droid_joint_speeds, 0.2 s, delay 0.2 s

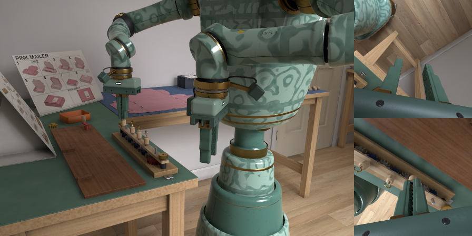R joints 73 44 -95 115 95 -94 55, 378 -177 124, 0 0 -100, 73 -69 0, 3. L joints 55 65 -72 125 98 -101 -139, 349 279 153, 0 -1 -100, 76 65 0, 35. Torso joints 394. Base. Camera 694 790 403, -45 -85 -28, -88 47 1

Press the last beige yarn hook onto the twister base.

[-0.06, 0.27, 0.04, 0.11, -0.06, 0.07, -0.90, 1.00, 0.00, 0.00, 0.00, 0.00, 0.00, 0.00, 0.00, 0.68, 0.000, 0.000, 0.000, 0.00]
